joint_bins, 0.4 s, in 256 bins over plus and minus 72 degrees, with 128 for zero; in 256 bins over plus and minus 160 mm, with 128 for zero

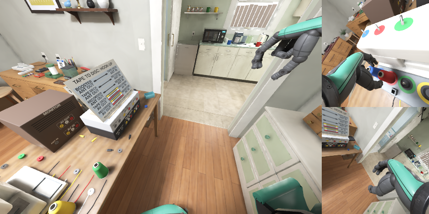R joints 93 113 -47 128 103 -80 20, 314 -398 544, 14 0 -99, 99 0 14, 44, tips 16 17 125, 24 76 125, 6 76 125, -10 40 66, -21 39 59. L joints 86 123 -112 91 117 -29 -36, 225 675 176, 0 0 -100, -97 -24 0, 54, tips 14 -12 124, 24 -81 126, 7 -81 125, -10 -40 66, -22 -39 59. Torso joints 332. Base. Head -15 38. Camera 103 -23 657, 73 -21 -65, -27 -96 1

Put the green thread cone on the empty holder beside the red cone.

128 128 128 128 128 128 128 117 128 128 128 128 128 128 128 128 128 128 128 128 128 128 128 123 132 138 132 126 123 133 169 129 132 128 128 124 128 128 124 128 128 128 128 128 128 128 128 128 128 128 128 128
